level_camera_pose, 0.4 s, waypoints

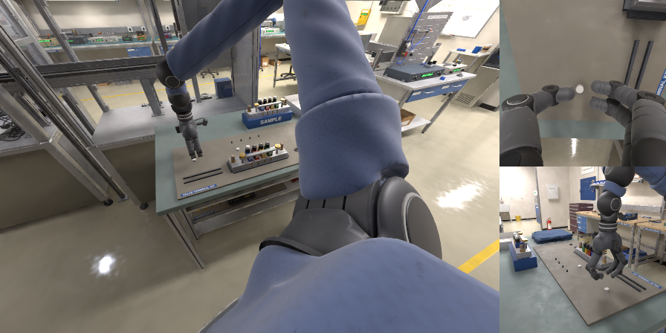R -258 521 632, 2 100 -1, 37 -1 -93, 24, tips 0 -24 159, 15 22 160, -15 23 160. Base. Head -48 44. Camera 585, 0 70 72, 100 0 0
R436630408502600499537499407024t500500500i500500500m500500500 B500500500 E500500

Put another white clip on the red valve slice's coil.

R431631408500600500537500407024t500500501i500499500m500499500
